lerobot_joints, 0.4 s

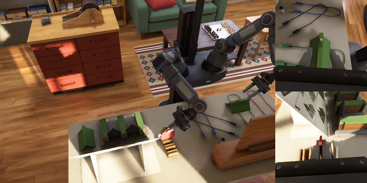R joints 19 54 31 77 84 -92 125, 581 -391 120, 4 -77 -63, -100 -5 0, 5. L joints 15 29 -4 103 31 60 52, 436 186 115, -1 -72 -69, -100 1 0, 46. Torso joints 485. Base. Camera 1259 -672 1148, -70 13 -70, 22 98 -4
{"right_j1.pos": 18.8, "right_j2.pos": 54.0, "right_j3.pos": 31.3, "right_j4.pos": 76.7, "right_j5.pos": 84.3, "right_j6.pos": -92.0, "right_j7.pos": 124.6, "right_grip.pos": 5, "left_j1.pos": 15.5, "left_j2.pos": 29.4, "left_j3.pos": -3.7, "left_j4.pos": 103.4, "left_j5.pos": 30.7, "left_j6.pos": 60.5, "left_j7.pos": 52.5, "left_grip.pos": 42, "t1.pos": 484.7, "forward.pos": 0.0, "left.pos": 0.0, "turn_left.pos": 0.0}

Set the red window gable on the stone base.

{"right_j1.pos": 19.6, "right_j2.pos": 49.1, "right_j3.pos": 34.1, "right_j4.pos": 76.8, "right_j5.pos": 85.7, "right_j6.pos": -94.4, "right_j7.pos": 120.1, "right_grip.pos": 0, "left_j1.pos": 15.5, "left_j2.pos": 29.4, "left_j3.pos": -3.7, "left_j4.pos": 103.4, "left_j5.pos": 30.7, "left_j6.pos": 60.4, "left_j7.pos": 52.4, "left_grip.pos": 42, "t1.pos": 484.8, "forward.pos": 0.0, "left.pos": 0.0, "turn_left.pos": 0.0}
